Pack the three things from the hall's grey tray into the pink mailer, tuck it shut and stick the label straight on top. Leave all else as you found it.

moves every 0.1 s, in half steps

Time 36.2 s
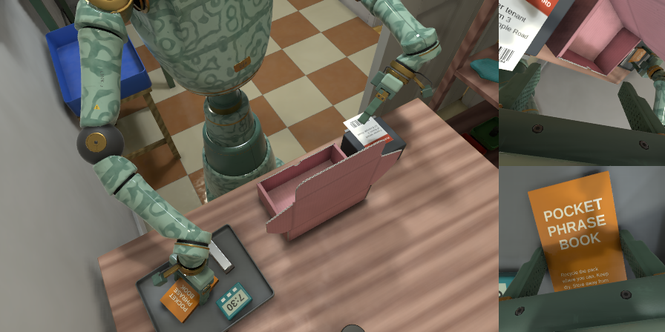C558 R441730293478594473422500563085e408638349 L559686395444572459466436431094e568645486

R502454501 L501498498493510493500
R508408503e456448477 L504496498483522485500
R517390503 L504496500478526482500
R526394507 L505498503479524484500
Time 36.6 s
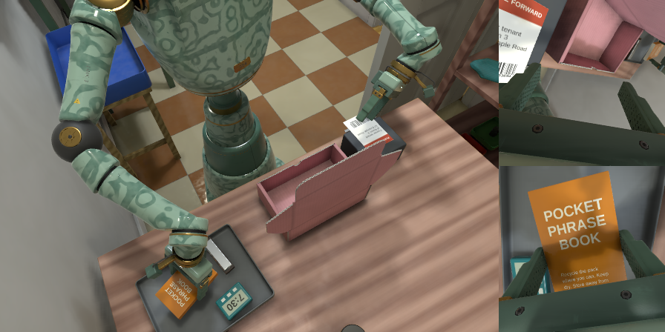C558 R443714293479594473422500563085e401629345 L560686394445573459452433444094e567645486

R541406509500496500500 L506496501479524484500
R554420512500490500500 L506496499480524483500
R569440515500484500500 L506496499480524483500
R583460519502478501500 L504498500480524483500
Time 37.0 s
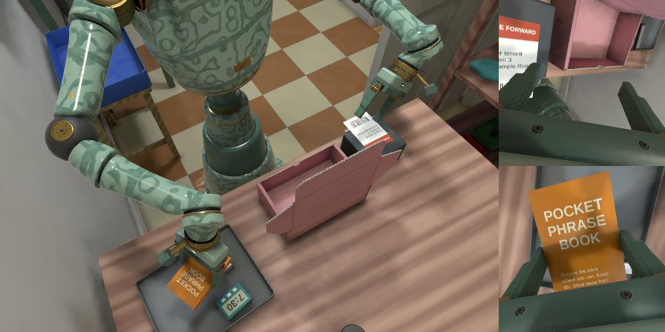C558 R456696297481594471417500555085e403624343 L561685394447573457433433468094e567646486

R585476530500470500500 L504498500480526483500
R575486542500466500500 L504496500480526483500
R551492558500466500500 L504496500480524483500
R527496574501466498500 L504496500478524482500
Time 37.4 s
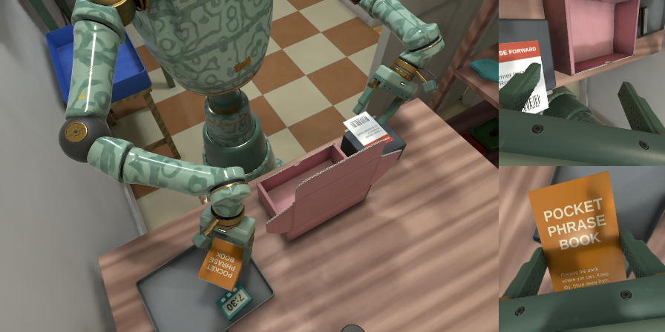C558 R471693307489594467405500532085e409624342 L562685394448573456421439492094e566647486

R501498588501466498500 L504496500478524482500
R489500597500466500500 L504496500480524483500
R494502596502466501500e472496504 L504496500480524483500
R510506589502468501500 L504498500480524483500
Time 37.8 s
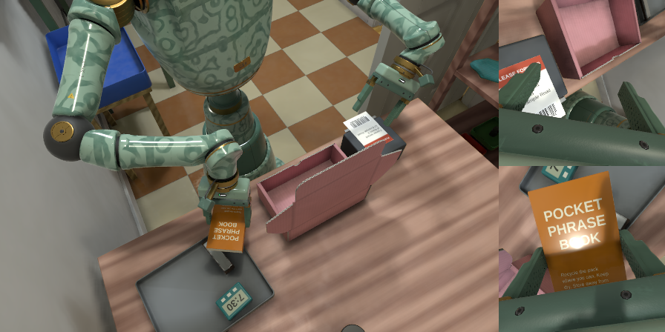C558 R470693327498594465400500506085e401624343 L563684394450573454414451517094e565648487

R535510579502468501500 L504498500480524483500
R558512569502466501500 L507496500480524483500
R579514559501466498500 L506496499480524483500
R592516553501466498500 L504496500479524484500e490510496
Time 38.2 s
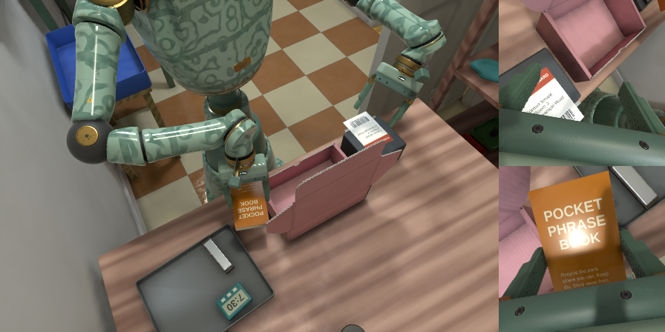C558 R482696340505594466401500484085e410629344 L565684394450572452414465537094e564649487

R596516551500466500500 L504496500479524484500
R597514552500466500500 L504496500480524483500
R597514552499464497500 L504496500480524483500
R591514547499468497500 L503496499482524484500
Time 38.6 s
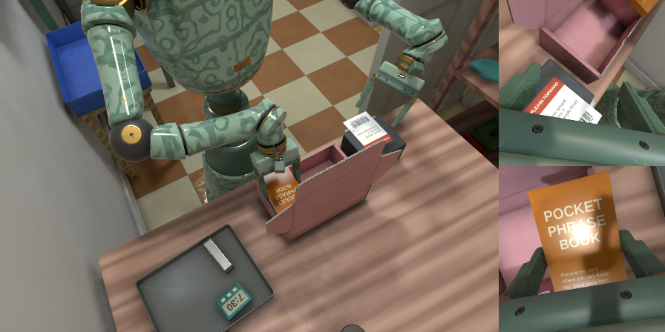C558 R506700353515594469410500456085e428634348 L566683394450570450421486559094e562651487

R555508530501480498500 L500498500489514491500
R518502509
hold
L500498500500500500500
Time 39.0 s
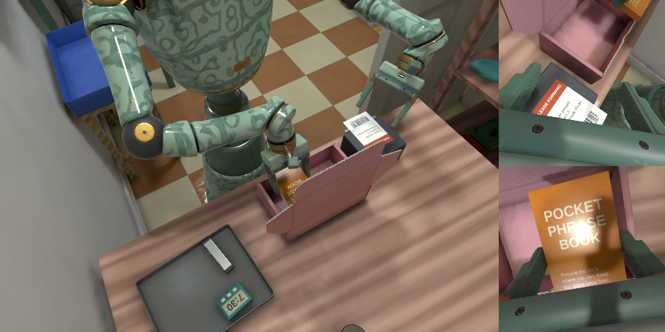C558 R511701355517594471413500451085e434635350 L566683394450570449423490563094e562651486

hold
hold
R508536495 L500498500491510492500
R516572489498502499500 L500496500483520485500
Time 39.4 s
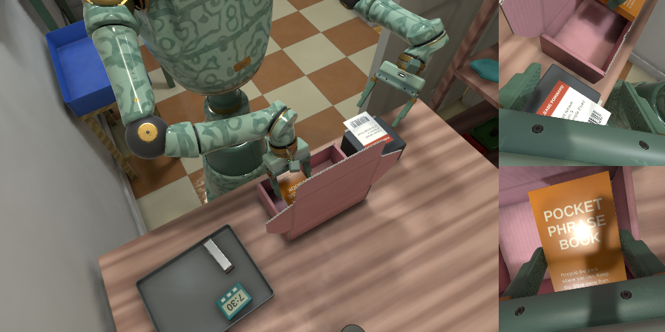C558 R512707355517594471413500451085e434636351 L566683394450570449426496567094e562651486

R515582491498504499500 L502498501489514491500
R512578496 L502500501497504498500
R506574499
R500566500
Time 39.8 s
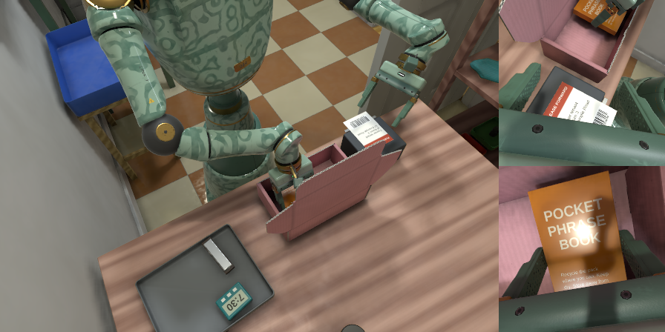C558 R514724353516594470412500452085e439644358 L567683394449569449429500570094e562651486

R497550501
R497534501
R499516502
R499504502
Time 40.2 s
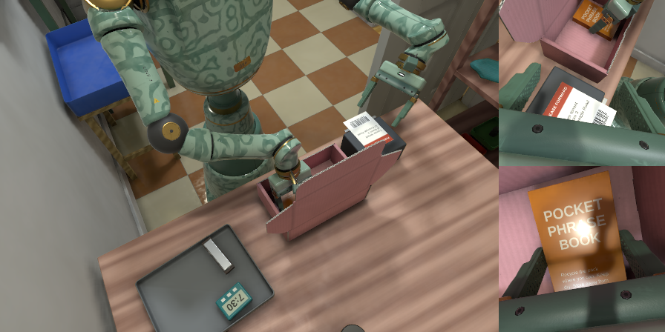C558 R514730353516594470412500452085e440647361 L566682394449569449429500570094e562651486

hold
R500502500500500500500
hold
R500502500500500500510
R500502500500500500509
hold
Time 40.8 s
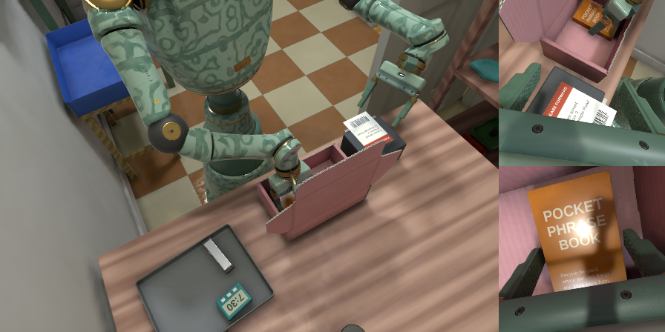C558 R514730353516594470412500452094e440647361 L567683394449569449429500570094e562651486

hold
R497490501
R499452502
R499412502
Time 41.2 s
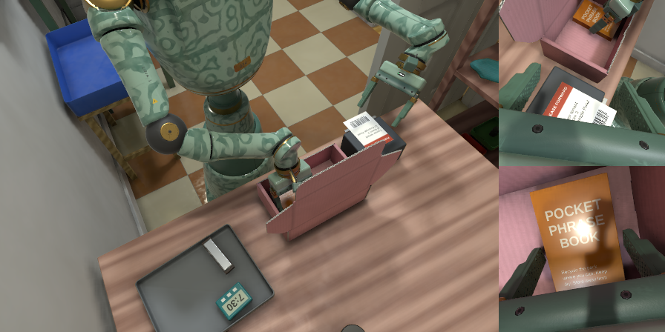C558 R514726354517594470412500452094e439646359 L567683394449569449429500570094e562651486

R494398506
R485404509e480458461
R463430488498498499500
R441462463497494498500
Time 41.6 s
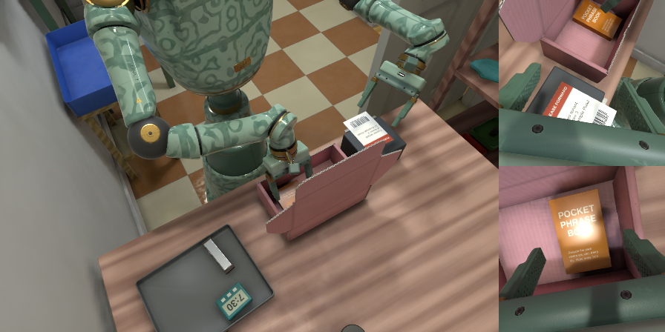C558 R510706353518593469413500451094e433637351 L567683394449569449429500570094e562652486

R426484442497492498500
R419496433497492498500
R418498432495492497500
R419498430495492497500
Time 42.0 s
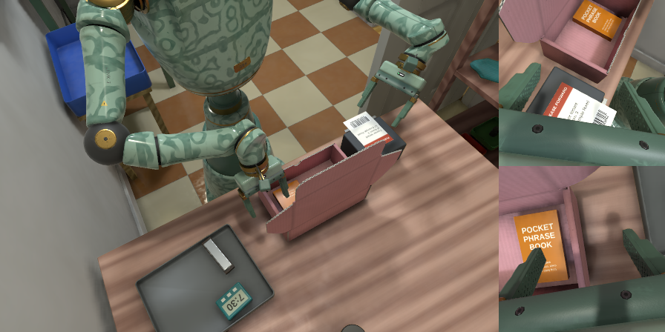C558 R493704339522592467416501446094e413632346 L566682394449569449429500570094e562652486

R420498428495492497500
R424500426495490497500
R436502422495490497500
R449504416493492496500
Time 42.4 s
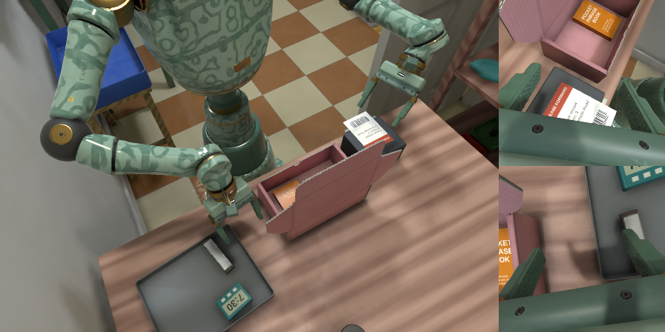C558 R478704325526590466419501441094e396626345 L566682394449569449429500570094e562652486

R464504407493492496500
R477506401495492497500
R487512400495492497500
R492524403495492497500
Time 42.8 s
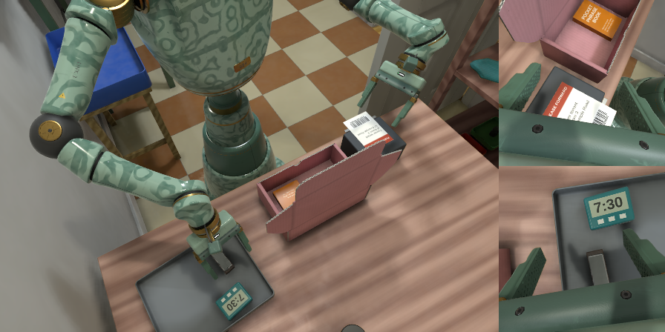C558 R471707301531588464424500435094e394624345 L566682394449569449429500570094e562652486

R495546414
R497560430497498498500
R498540461
R499512490
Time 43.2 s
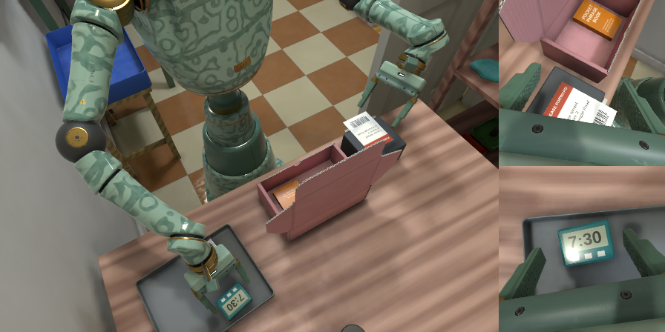C558 R470716287534587463426500433094e404629345 L567683394449569449429500570094e562652486

hold
R501500503
R502504501500500500494
R503518499
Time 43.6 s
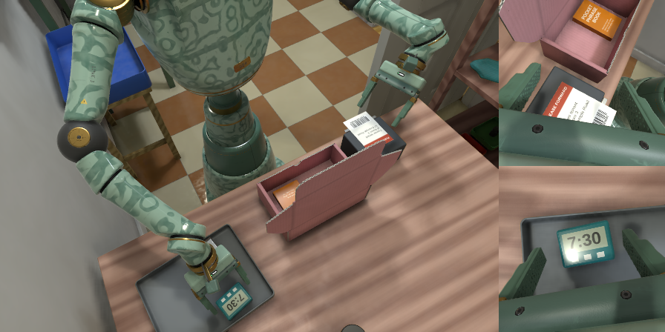C558 R470717286534586462425500433093e404630345 L566682394449569449429500570094e562652486

R502532501502502501500
R500534500
R500532500
R499530502
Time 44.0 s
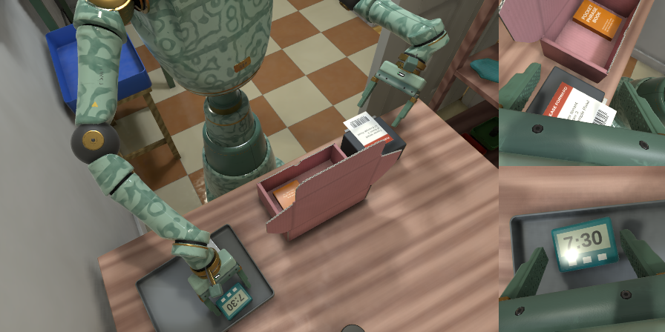C558 R471724286533587463425500434088e409634347 L567683394449569449429500570094e562652486

R500526500
R498520499
R499514502
R499508502
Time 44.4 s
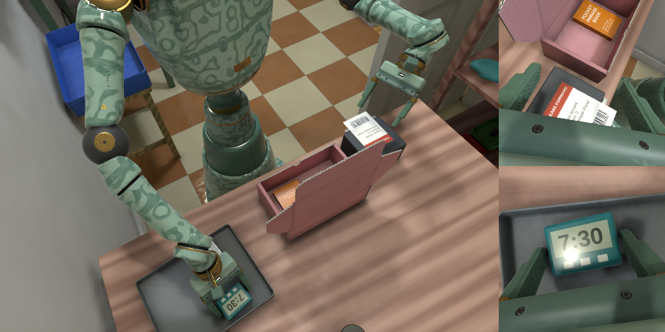C558 R471729286533587463425500434088e412637348 L567683394449569449429500570094e562652486

R500502500
hold
hold
R502498501498500499494
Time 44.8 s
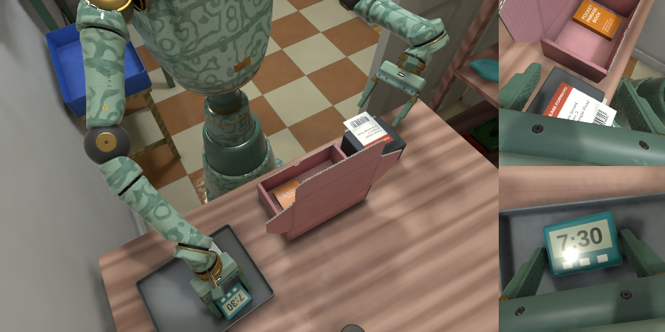C558 R470729286533587463425500434088e412638348 L567683394449569449429500570094e562652486

hold
R500498500500500500494
hold
R500498500500500500494
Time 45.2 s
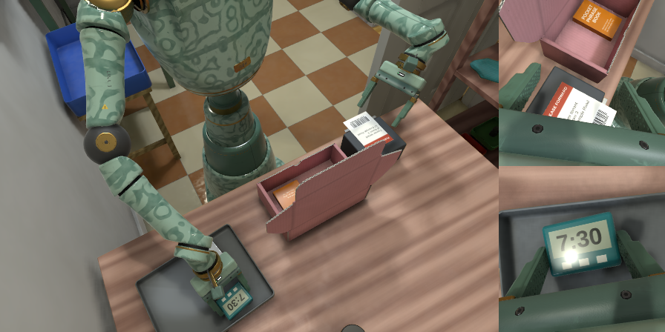C558 R471729286533587462425500434079e412638348 L566683394449569449429500570094e562652486

hold
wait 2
R500454507
R500412514
R500404533
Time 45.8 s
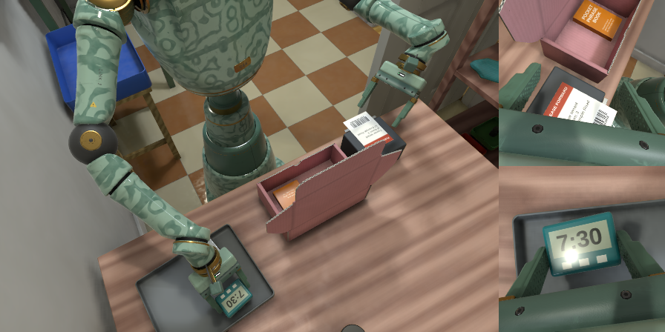C558 R471720287533586462425500434079e405632346 L567683394449569449429500570094e562652486

R505418555
R510440575500502500500
R512462590502504501500
R513480600502506501500
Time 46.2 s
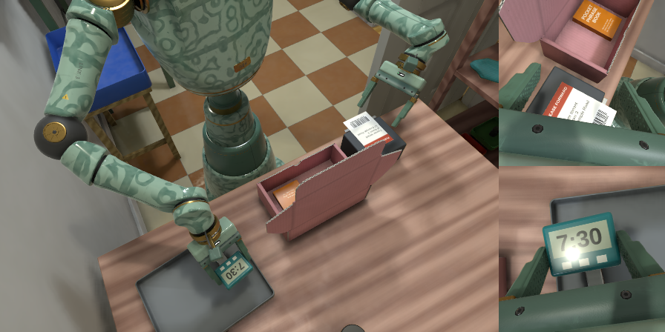C558 R472707300533586462424500435079e394625345 L566683394449569449429500570094e562652486

R512488605500506500500
R521492603500506500500e502510504
R530494599500506500500
R546496588500506500500
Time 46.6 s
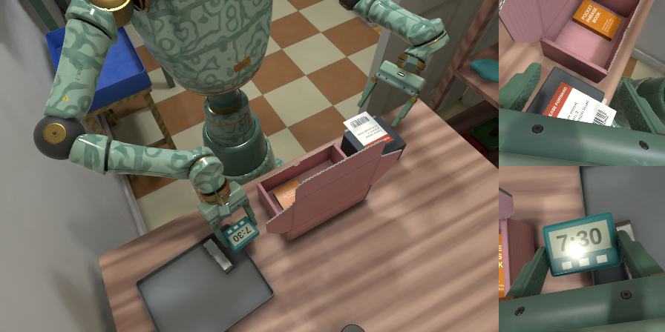C558 R477704325530586460421500439079e394627346 L566682394449569449429500570094e562651486

R559498575500508500500
R573498565500508500500
R586498559500506500500
R593498556500506500500
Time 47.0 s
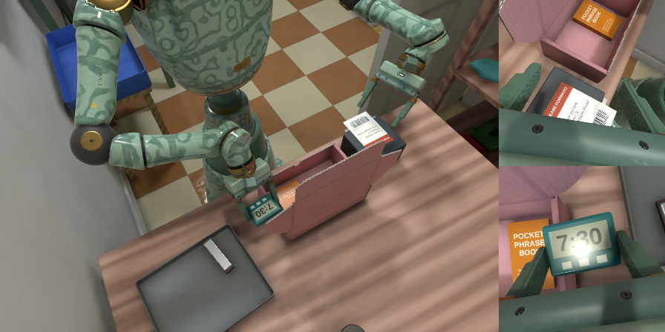C558 R493704339528587458418500443079e410636347 L566683394449569449429500570094e562651486

R594498554501506498500
R592498553501506498500
R592498553500506500500
R592498553500506500500
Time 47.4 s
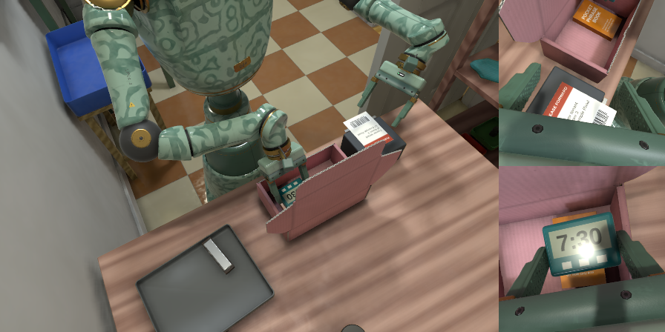C558 R511704350526587458415500447079e432642353 L567683394449569449429500570094e562651486

R592498553498506499500
R592498553498506499500
R587496550499506497500
R554496531
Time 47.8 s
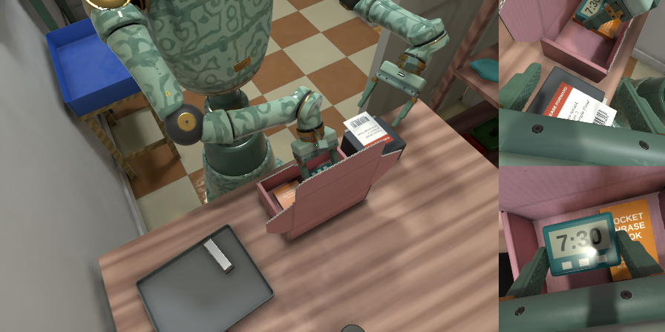C558 R532704361524587456413500452079e453644365 L567683394449569449429500570094e562651486

hold
hold
hold
hold
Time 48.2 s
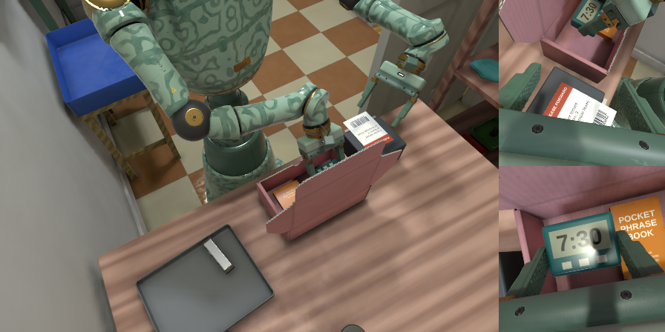C558 R536704364524586456412501452079e454644367 L566682394449569449429500570094e562651486

hold
R510532495
R521564489
R518574490500498500500
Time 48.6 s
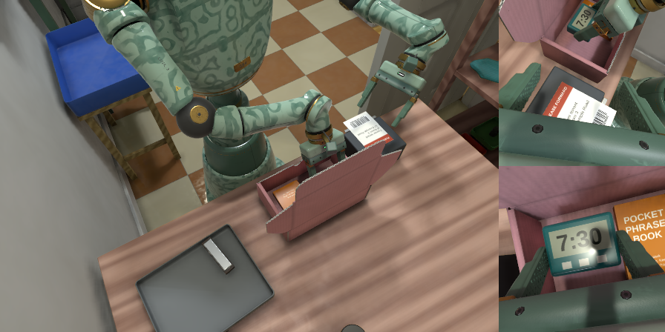C558 R538709363524587456412500452079e457645370 L566682394449569449429500570094e562651486

R510570495
R504564498
R500556500
R499544502
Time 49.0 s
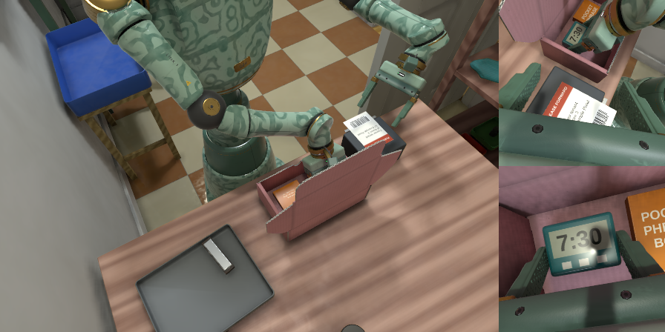C558 R540726362524587456412500452079e461648378 L567683394449569449429500570094e562651486

R500530500
R498514499
hold
hold
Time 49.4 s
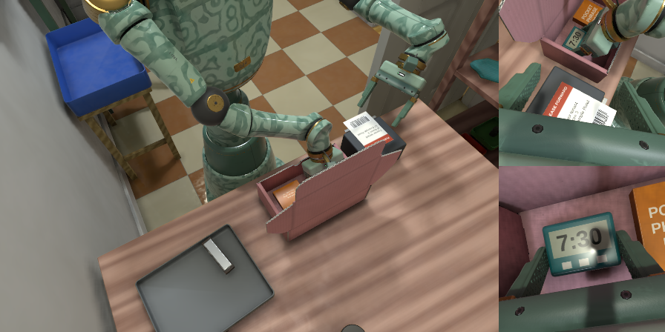C558 R540730362524587456413500451079e462649381 L567682394449569449429500570094e562651486

R497502501500500500510
R497502501500500500509
hold
R500500500
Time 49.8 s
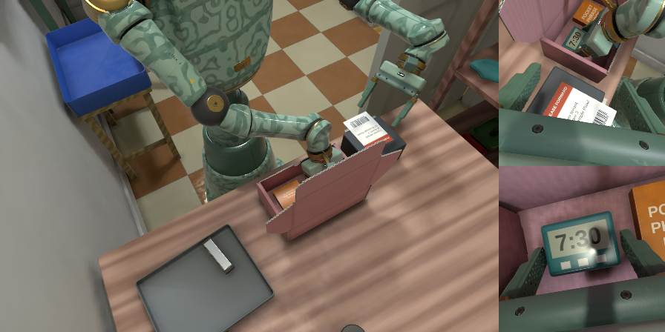C558 R540730362524587456413500451088e462649381 L567683394449569449429500570094e562651486

hold
hold
R500476500
R500432500e484480454
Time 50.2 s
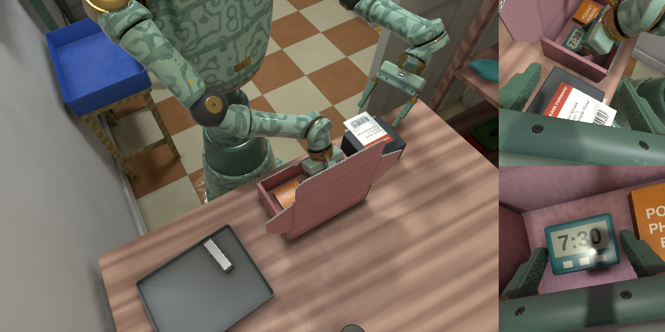C558 R540726362524587456413500451088e462649379 L567683394449569449429500570094e562651486

R496404502e480472442
R491400511
R477416507
R453442489499498502500
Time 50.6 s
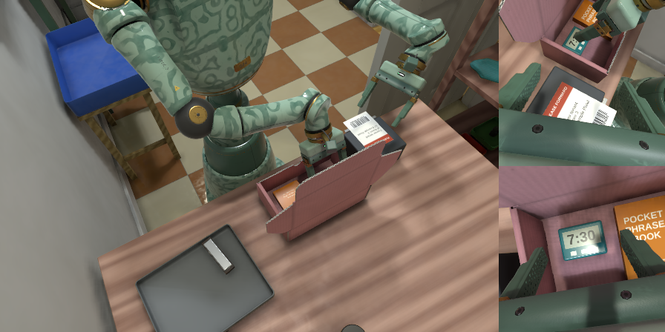C558 R538708363525586456413500451088e456644368 L567683394449569449429500570094e562651486

R431470471499494502500
R416490457502494501500
R409498450502494501500
R409500450500494500500
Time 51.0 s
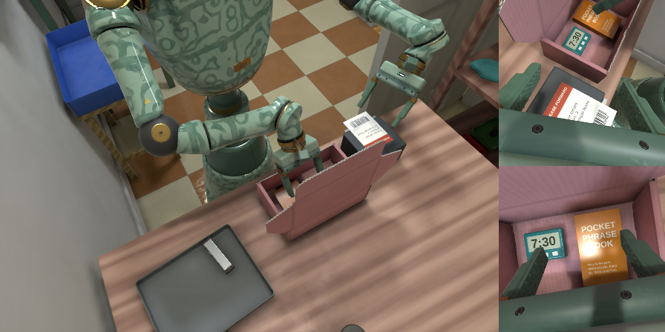C558 R518704353527586458415500447088e438642356 L566683394449569449429500570094e562651486

R409500450500492500500
R410500448502492501500
R410500448502494501500
R409500450499494502500
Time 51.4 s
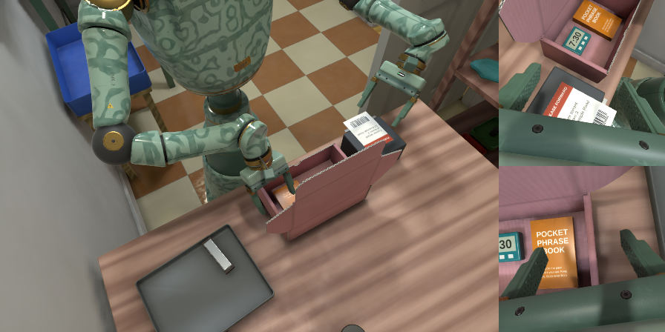C558 R501704343529587459418500442088e417638348 L567683394449569449429500570094e562651486

R410500451499492502500
R412502449500492500500
R411502446500494500500
R414504446500494500500
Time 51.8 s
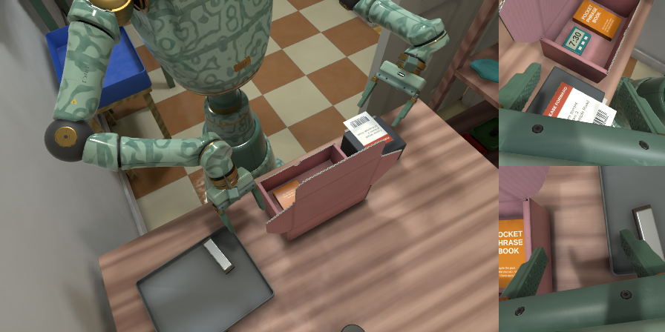C558 R479704330531586461422500437088e397630347 L566683394449569449429500570094e562651486

R416510445500492500500
R421520446500494500500
R429538448502496501500
R439560454
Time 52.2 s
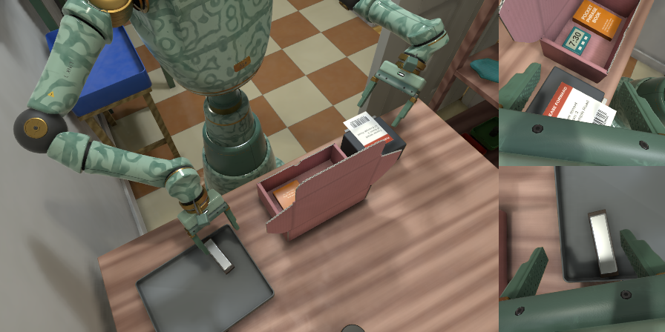C558 R462711319533587463425500434088e384624349 L566682394449569449429500570094e562651486

R456554468
R480526487
hold
hold
